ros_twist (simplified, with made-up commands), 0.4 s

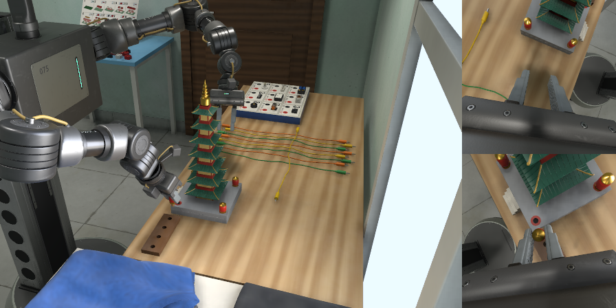R 500 -94 74, 13 48 -87, 96 -26 0, 20. L 561 212 156, 10 -49 -87, -98 -19 -1, 33. Base. Camera 923 -934 762, -25 83 -51, 96 29 1

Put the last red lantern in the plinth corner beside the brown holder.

right_twist: {linear: {x: 0.004, y: 0.057, z: -0.002}, angular: {x: 0.00, y: 0.00, z: 0.05}}
right_gripper: {position: 0.000}
left_twist: {linear: {x: 0.000, y: 0.000, z: 0.000}, angular: {x: 0.00, y: 0.00, z: 0.00}}
left_gripper: {position: 0.033}
cmd_vel: {linear: {x: 0.000, y: 0.000}, angular: {z: 0.000}}
